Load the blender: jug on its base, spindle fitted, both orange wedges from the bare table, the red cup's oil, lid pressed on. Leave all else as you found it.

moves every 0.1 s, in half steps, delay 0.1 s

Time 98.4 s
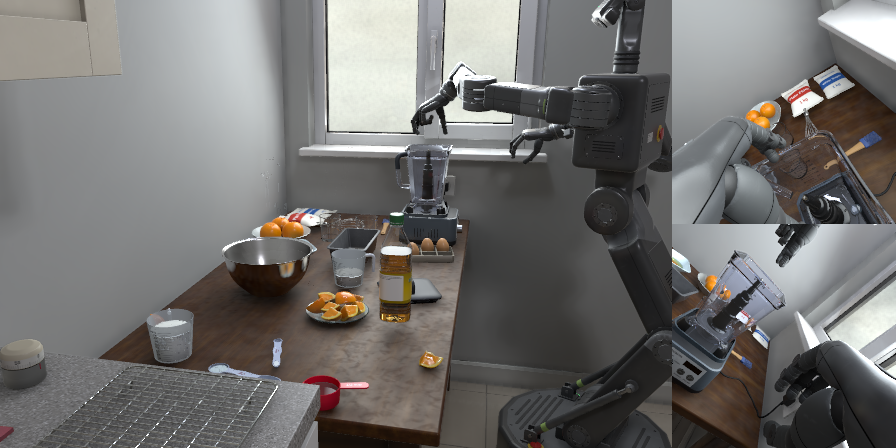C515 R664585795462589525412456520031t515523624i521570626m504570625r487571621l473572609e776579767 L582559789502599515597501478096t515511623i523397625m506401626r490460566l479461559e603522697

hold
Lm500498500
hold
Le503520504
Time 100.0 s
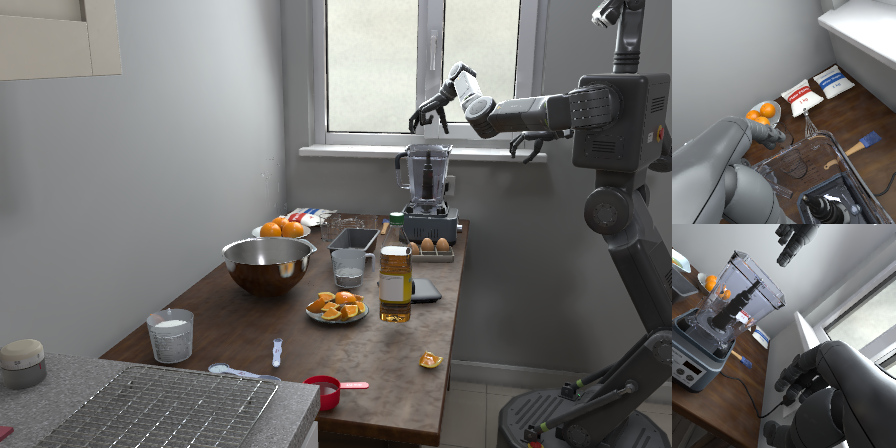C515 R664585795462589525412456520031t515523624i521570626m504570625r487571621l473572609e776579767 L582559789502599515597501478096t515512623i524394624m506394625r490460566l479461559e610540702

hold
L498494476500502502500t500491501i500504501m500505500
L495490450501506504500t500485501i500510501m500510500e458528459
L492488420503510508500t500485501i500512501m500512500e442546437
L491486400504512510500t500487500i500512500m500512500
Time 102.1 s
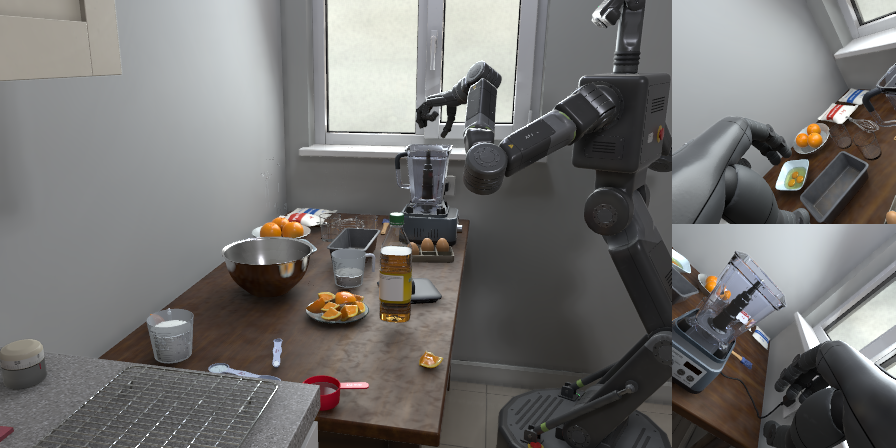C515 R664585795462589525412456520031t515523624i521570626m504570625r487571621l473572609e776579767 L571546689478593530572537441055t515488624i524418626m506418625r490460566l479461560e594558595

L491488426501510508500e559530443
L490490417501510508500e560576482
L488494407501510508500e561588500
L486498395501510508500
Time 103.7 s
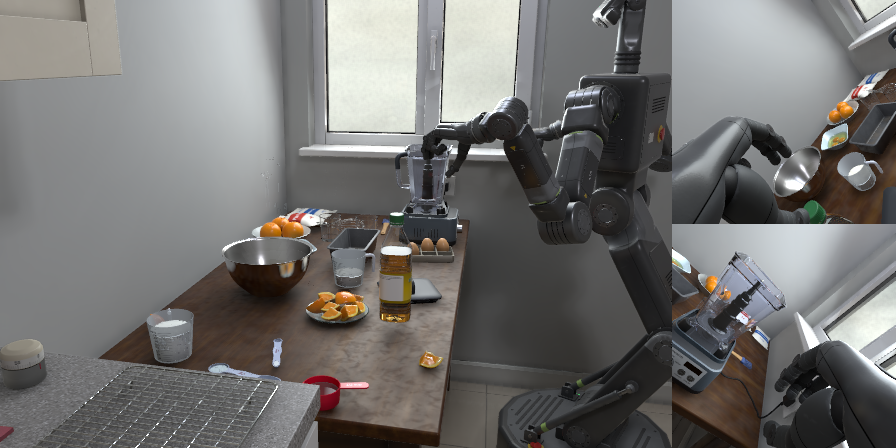C515 R664585794462589525412456520031t515523624i521570626m504570625r487571621l473572609e776579767 L562561603466587535559549436055t515488624i524418626m506418625r490460566l479461560e636590586

L490570420495484495500
L491578424497480494500
L492578428495478495500
L495584434495478493500
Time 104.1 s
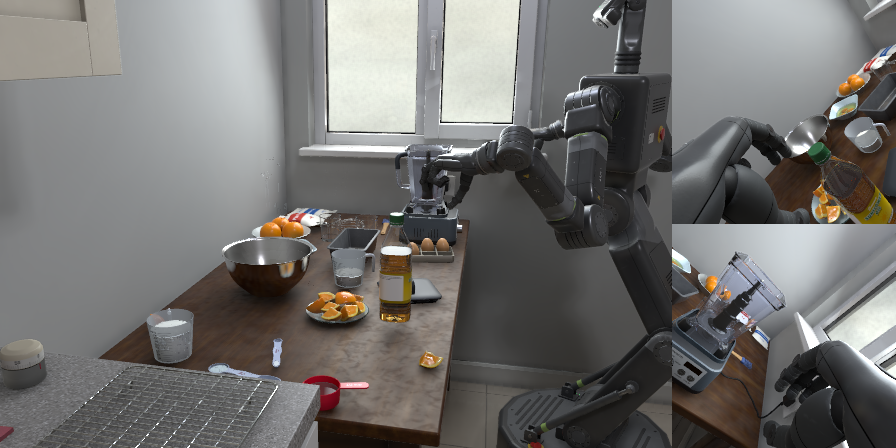C515 R664585795462589525412456520031t515523624i521570626m504570625r487571621l473572609e776579767 L560577585465589529569546444055t515488624i524418626m506418625r490460566l479461560e643592587

L494584440494478491500
L494588442494476491500
L495590446494474491500
L495594448496474489500
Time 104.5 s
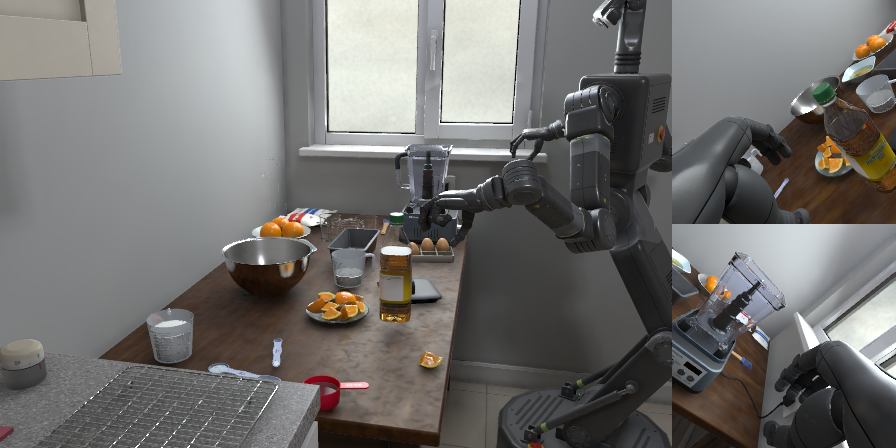C515 R664585795462589525412456520031t515523624i521570626m504570625r487571621l473572609e776579767 L559596571466592520580539455055t515488624i524418626m506418625r490460566l479461560e648595589

L493592448496474489500
L493592448494474491500
L493592450494472491500
L494588452494474491500
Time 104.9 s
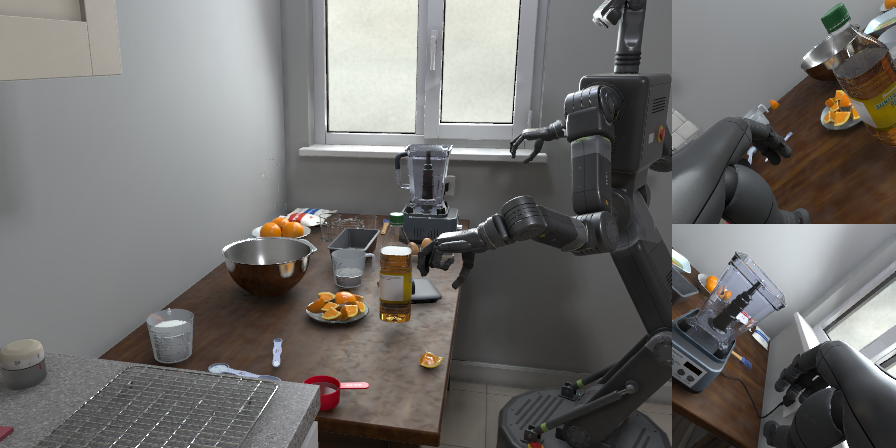C515 R664585795462589525412456520031t515523624i521570626m504570625r487571621l473572609e776579767 L558617559471595512590531471055t515488624i524418626m506418625r490460566l479461560e649597592

L494580456494476491500
L496564466495482493500
L496544476497486494500e487502508
L498520488
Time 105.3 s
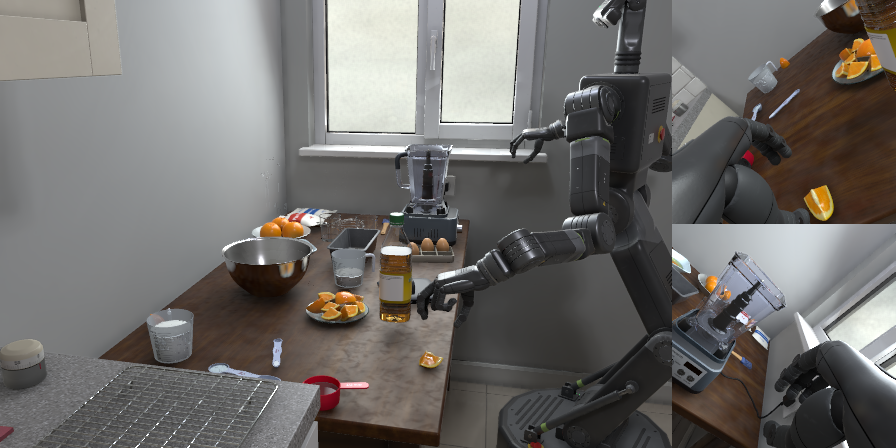C515 R664585794462589525412456520031t515523624i521570626m504570625r487571621l473572609e776579767 L558633550476597505596525484055t515488624i524418626m506418625r490460566l479461560e647598593

hold
hold
hold
L498498502
hold
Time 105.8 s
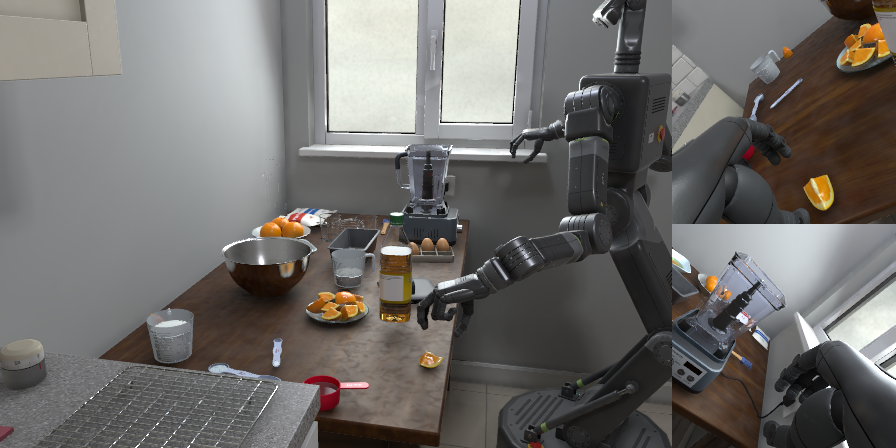C515 R664585795462589525412456520031t515523624i521570626m504570625r487571621l473572609e776579767 L558635549476597504596524486055t515488624i524418626m506418625r490460566l479461560e647598594

L496504503t500501500i500499500
L493520505498500500500
L489534506
L487542506
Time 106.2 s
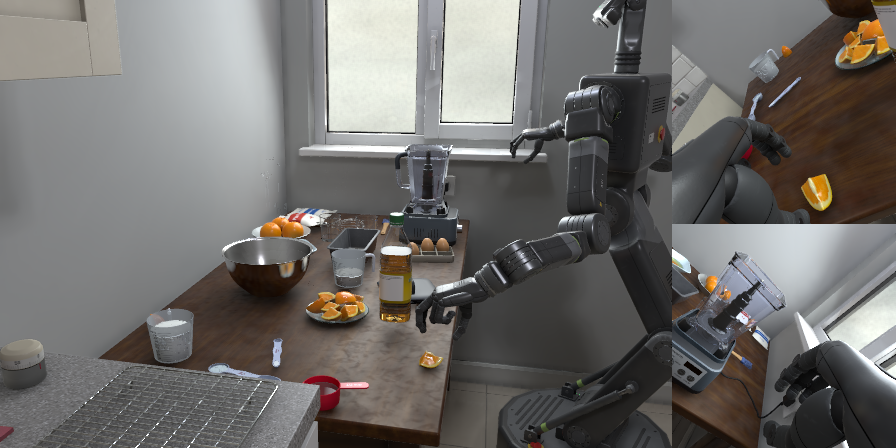C515 R664585795462589525412456520031t515523624i521570626m504570625r487571621l473572609e776579767 L556640549476597503596524486056t515489624i524417626m506418625r490460566l479461560e645598594

L489542504
L490544504
L490542504
L492536503
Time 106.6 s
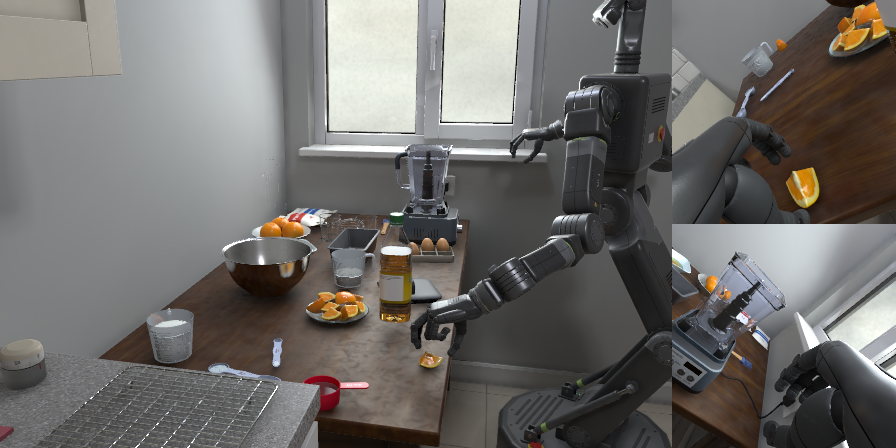C515 R664585795462589525412456520031t515523624i521570626m504570625r487571621l473572609e776579767 L554648549476597503596524486057t515489624i524417626m506418625r490460566l479461560e643598595

L494524503
L496510503
hold
hold
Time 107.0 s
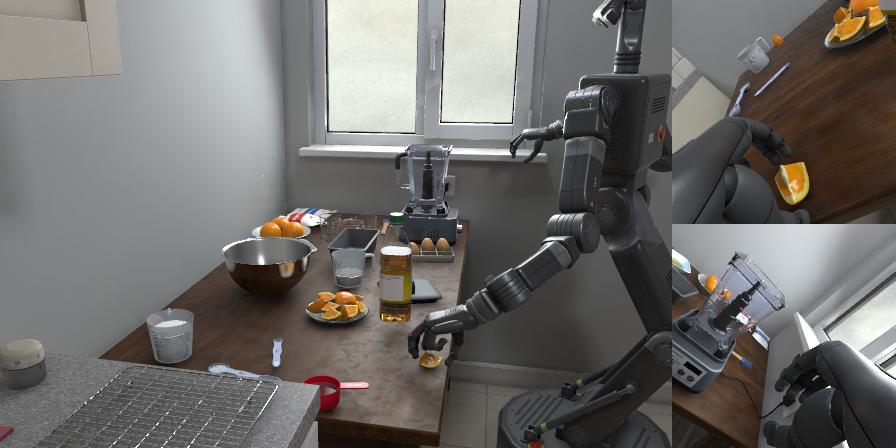C515 R664585795462589525412456520031t515523624i521570626m504570625r487571621l473572609e776579767 L553653550476597503596524486057t515489624i524417626m506418625r490460566l479461560e640597595

Lt500495500i500504500m500505500
hold
Lt500495500i500504500m500505500
Lt500496500i500505500m500505500
Lt500496500i500505500m500505500
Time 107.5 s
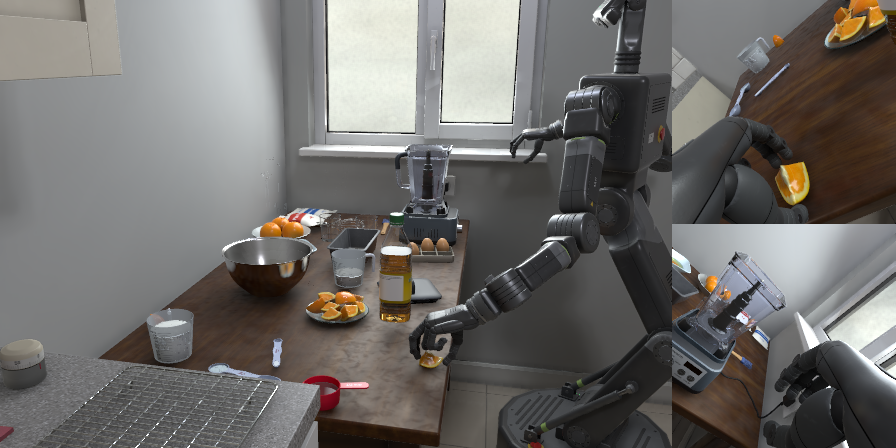C515 R664585795462589525412456520031t515523624i521570626m504570625r487571621l473572609e776579767 L553653550476597503596524486046t515484624i524422626m506424625r490460566l479461560e640597595

Lt500496500i500506500m500505500
Lt500496500i500506500m500505500
Lt500501500i500506500m500500499
Lt500498499i500502499m500501499l500500499
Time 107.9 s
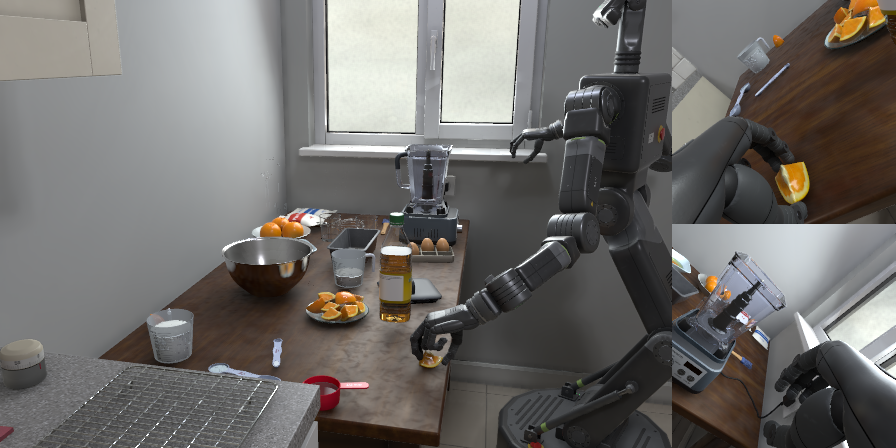C515 R664585795462589525412456520031t515523624i521570626m504570625r487571621l473572609e776579767 L553653550476597503596524486039t515482625i524428626m506428625r490460566l479461560e640597595

Lt500493499i500502499m500502499r500500498l500500498
Lm500503500r500500497l501500497
Lr500500497
Li499503500r500500497l501500497
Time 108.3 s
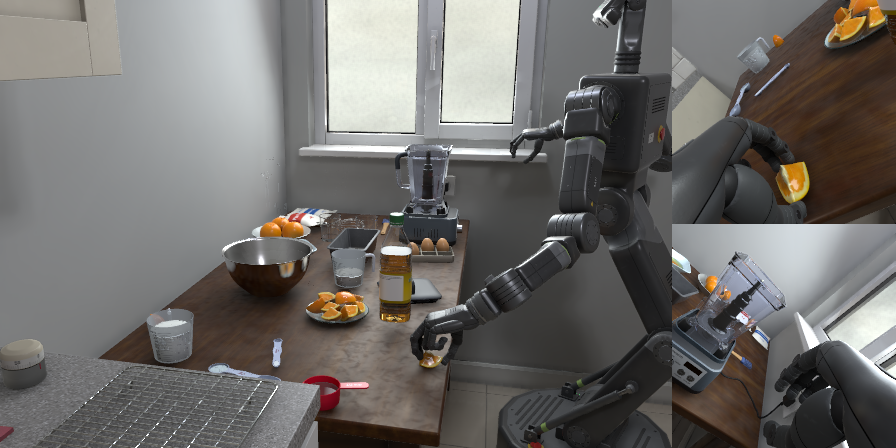C515 R664585795462589525412456520031t515523624i521570626m504570625r487571621l473572609e776579767 L553653550476597503596524486038t515481624i524428625m506428625r490460564l479461557e640597595

Lm500503499r500500497
Ll500500498
hold
Li500503499r500499498l500499499
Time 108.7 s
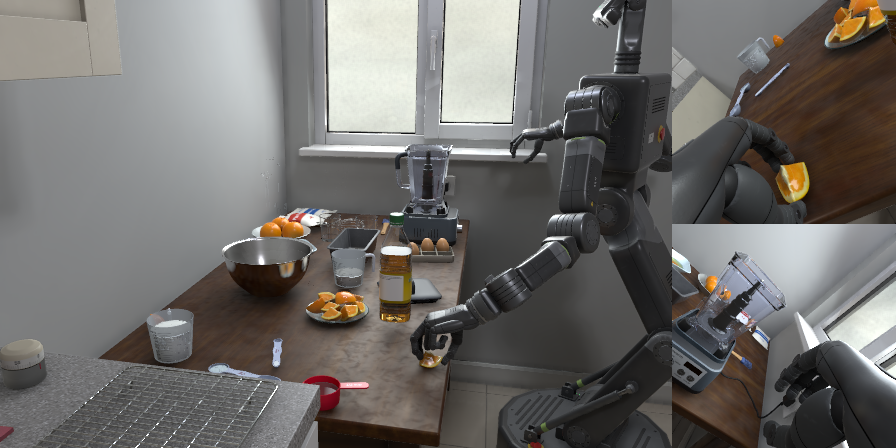C515 R664585795462589525412456520031t515523624i521570626m504570625r487571621l473572609e776579767 L553653550476597503596524486037t515480624i523428626m506428625r490460561l479461555e640597595

hold
hold
L498498502
L497500505
hold
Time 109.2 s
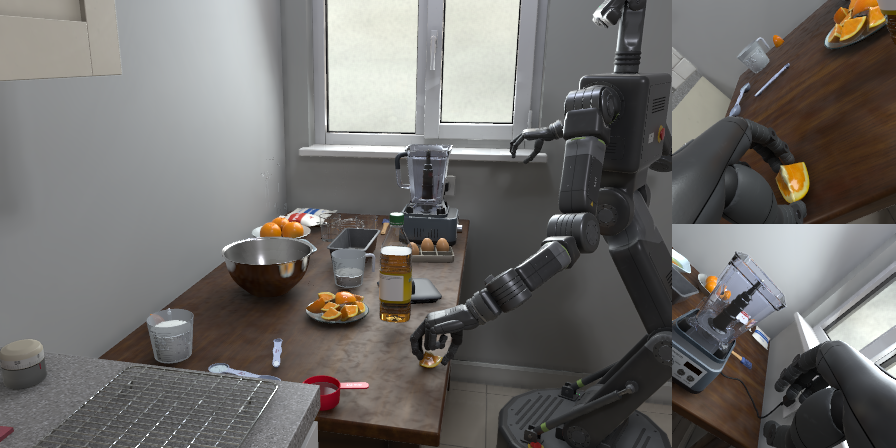C515 R664585795462589525412456520031t515523624i521570626m504570625r487571621l473572609e776579767 L553653550476597503596524486037t515481624i524429625m506428625r491459560l479460554e640597595

hold
L500476502r499499499l500500499
L502452502
L504436510500502502500
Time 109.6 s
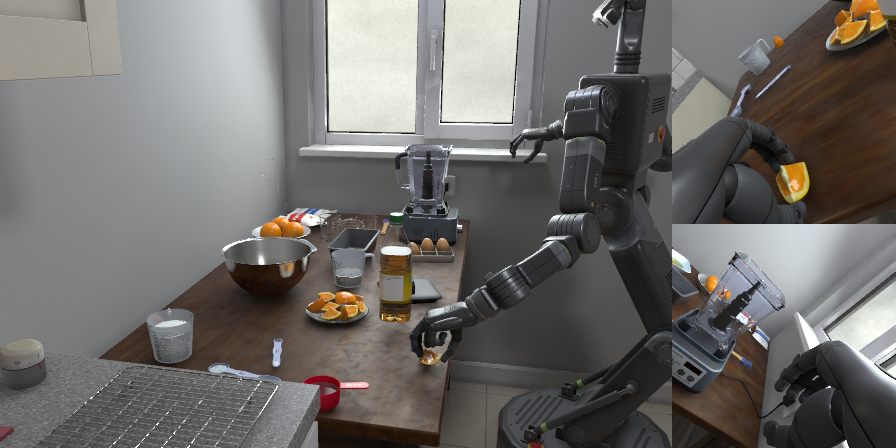C515 R664585794462589525412456520031t515523624i521570626m504570625r487571621l473572609e776579767 L553648550476597503596524486037t515481624i524429625m506428625r490459559l478460553e642598595

L508432521501506504500
L510430545503512506500e525512514
L514430569503520508500
L514434583504524510500
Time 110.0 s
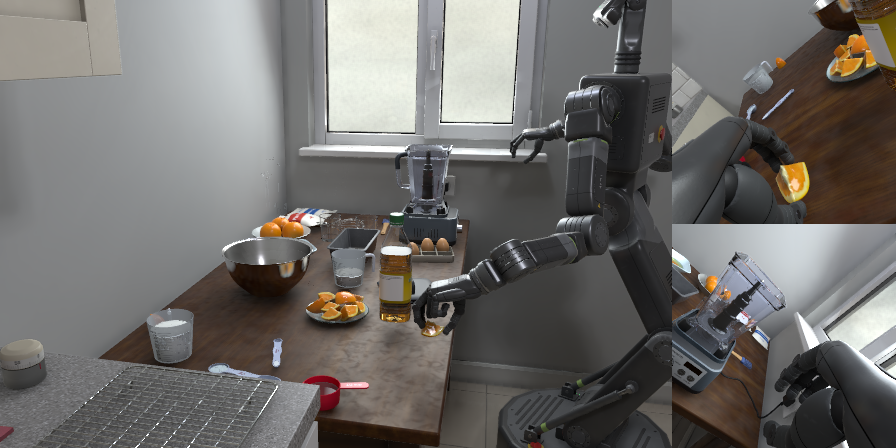C515 R664585794462589525412456520031t515523624i521570626m504570625r487571621l473572609e776579767 L555633559472596506593528478037t515481624i524429625m506428625r490459559l478460553e648600598

L515436587504526511500
L515436589504526511500
L516434591504526511500
L515434589504526511500
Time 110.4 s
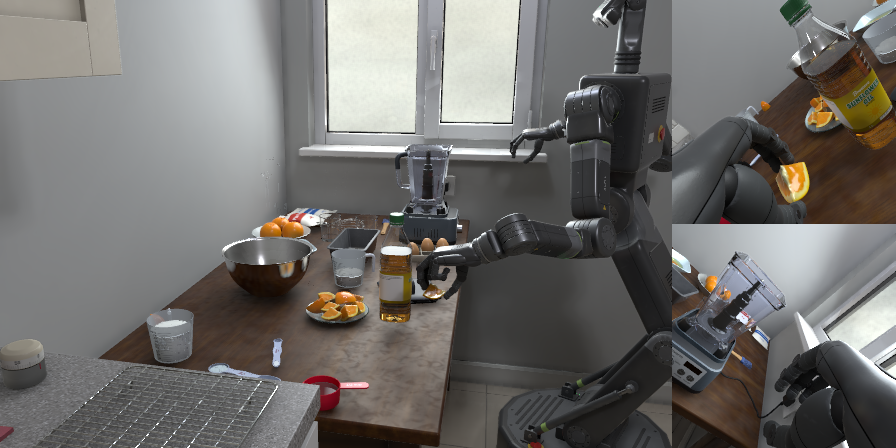C515 R664585795462589525412456520031t515523624i521570626m504570625r487571621l473572609e776579767 L559619578466593514585537462037t515481624i524429625m506428625r490459559l478460553e654603602

L515436589504526511500
L513436589504528511500e505508517
L514436591504528511500
L513434589504526511500
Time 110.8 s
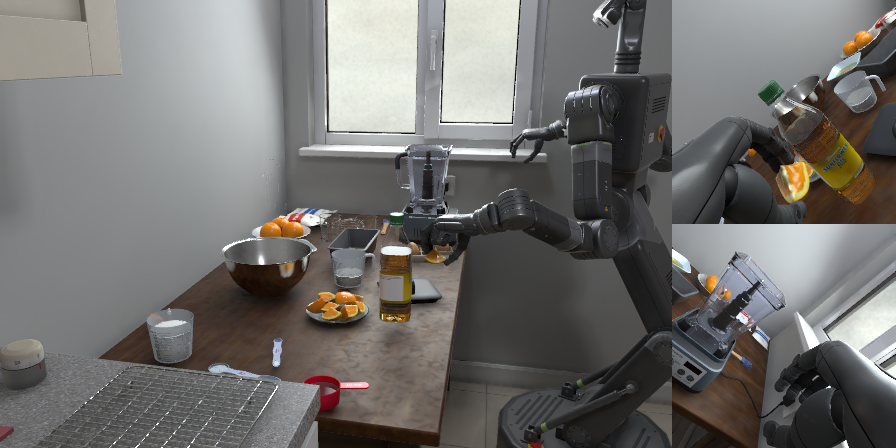C515 R664585795462589525412456520031t515523624i521570626m504570625r487571621l473572609e776579767 L562605597462590523572544447037t515481624i524429625m506428625r490459559l478460553e656605606

L513436587504526511500
L513438589506526511500t501495499
L514438591504526511500
L514442593502524510500e480506516
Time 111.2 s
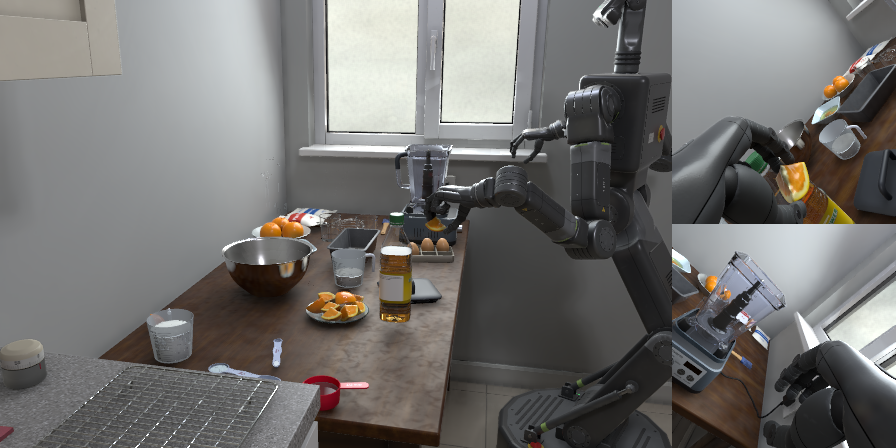C515 R664585795462589525412456520031t515523624i521570626m504570625r487571621l473572609e776579767 L565592617459585533557552436037t516481624i524429625m506429625r490459559l478460553e654605607

L514446593502524510500
L512448595504524510500
L513450597501524508500
L513454599501522508500
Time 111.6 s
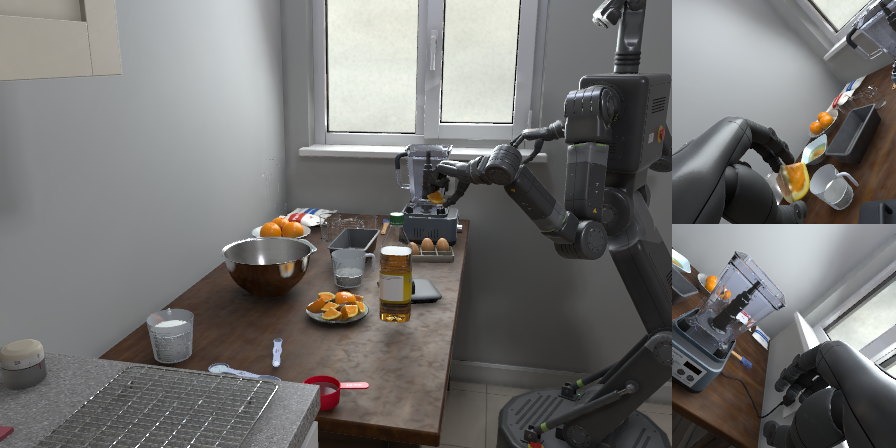C515 R664585795462589525412456520031t515523624i521570626m504570625r487571621l473572609e776579767 L569580638460582540541555428037t516481624i524428625m506429625r490459559l478460553e649606610

L513456599501522508500e463500521
L514458601499522506500e457500524
L514462603499522506500e455496524
L512466605499520506500e454496526
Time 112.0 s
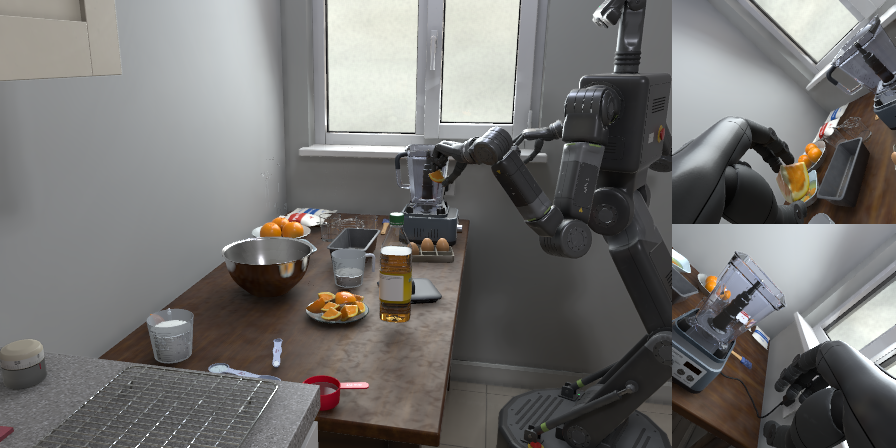C515 R664585795462589525412456520031t515523624i521570626m504570625r487571621l473572609e776579767 L572571660463581546526556422037t516481624i524428625m506429625r490459559l478460553e640606615

L512468603499518506500e451494531
L512472605499518504500e447492536
L513474607497518505500e446490542
L513478609496518503500e447488548
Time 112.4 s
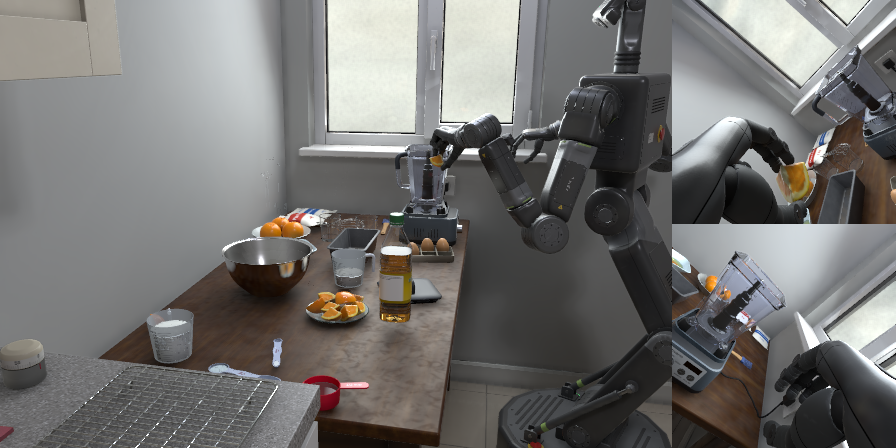C515 R665585795462589525412456520031t515523624i521570626m504570625r487571621l473572609e776579767 L576565683466580549513555418037t516481624i524428625m506429625r490459559l478460553e629604622

L513482607496518503500e453486555
L513486609496516503500e456486560
L513488611496514503500e461484566
L511490612496514501500e466482571
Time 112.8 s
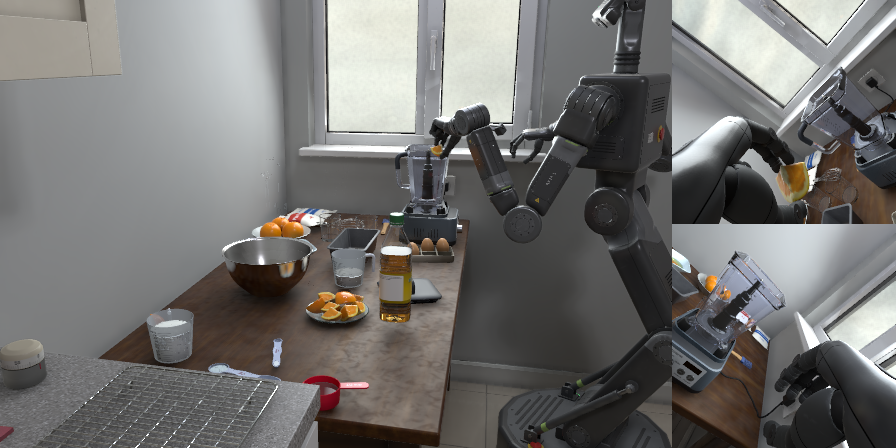C515 R664585795462589525412456520031t515523624i521570626m504570625r487571621l473572609e776579767 L579562703470582550503553415037t516481624i524428625m506429625r490459559l478460553e621602631

L511492610494514501500e472478574
L511496612494514501500e477478575
L511496610494512501500e470472560
L511498610494512501500e466466551
